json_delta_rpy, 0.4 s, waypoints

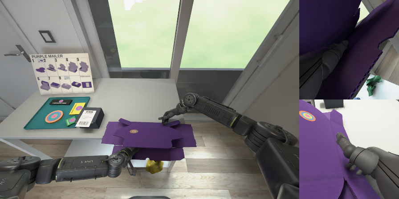R 485 -106 851, -56 16 -82, 62 74 -28, 0, tips 76 64 56, 16 66 105, 5 64 104, -14 65 101, -24 69 92. L 398 52 760, 31 -22 -93, -81 44 -38, 24, tips 47 -87 62, 22 -120 81, 5 -129 85, -14 -122 82, -33 -102 73. Base. Head 0 45. Camera 132 0 1416, 71 0 -71, 0 -100 0

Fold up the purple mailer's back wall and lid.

{"right": {"position": {"x": -3.0, "y": 0.5, "z": -3.5}, "rotation": {"roll": -0.2, "pitch": 1.0, "yaw": 0.2}, "thumb": {"thumb_x": -0.1, "thumb_y": 0.0, "thumb_z": 0.0}, "index": {"index_x": 2.4, "index_y": 1.8, "index_z": 0.2}, "middle": {"middle_x": -3.3, "middle_y": 4.0, "middle_z": 2.6}, "ring": {"ring_x": -0.5, "ring_y": 0.0, "ring_z": 0.0}, "little": {"little_x": 0.2, "little_y": 0.7, "little_z": -0.1}}, "left": {"position": {"x": -1.4, "y": 1.1, "z": -11.6}, "rotation": {"roll": 0.8, "pitch": 3.5, "yaw": 0.0}, "grip": 0.13, "index": {"index_x": 0.1, "index_y": -0.9, "index_z": 0.6}, "middle": {"middle_x": -2.0, "middle_y": 14.0, "middle_z": 13.0}, "ring": {"ring_x": -1.8, "ring_y": 11.2, "ring_z": 10.1}, "little": {"little_x": -0.9, "little_y": -1.0, "little_z": -4.0}}, "base": {"forward": -0.1, "left": 0.0, "turn_left": 0.0}, "head": {"pan": 0.0, "tilt": -0.1}}
